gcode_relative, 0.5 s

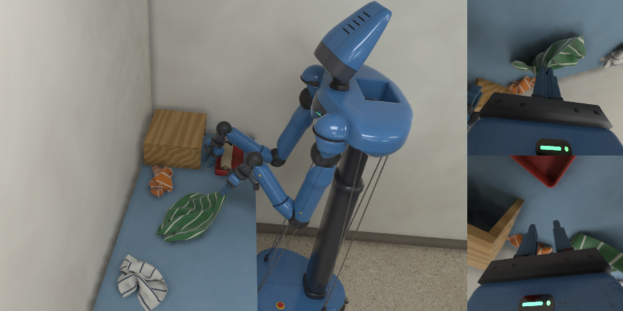R 539 -199 943, 31 0 -95, -68 70 -22, 33. L 449 97 1010, 53 1 -85, 42 87 27, 2. Base. Camera 471 1508 2245, -3 -81 -59, -100 -3 9

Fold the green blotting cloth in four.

T2 G91 G1 X12.1 Y-7.8 Z48.3 A5.9 B-3.7 C-8.0 S1.6
